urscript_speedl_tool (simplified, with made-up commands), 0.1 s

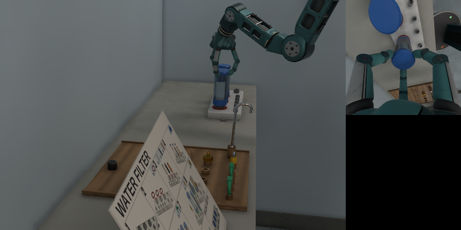R 195 376 1696, 0 100 1, 49 1 -87, 49, tips 0 -33 152, 28 16 151, -28 16 152. Base. Camera 554, 0 31 95, 100 -1 0

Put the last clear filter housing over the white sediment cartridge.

speedl(in_tool([-0.001, -0.006, 0.015, 0.00, 0.00, 0.00]), a=5)
rq_move(196)
set_thumb([0.000, 0.000, 0.000])
set_index([0.000, 0.000, 0.000])
set_middle([0.000, 0.000, 0.000])
set_base([0.000, 0.000, 0.00])
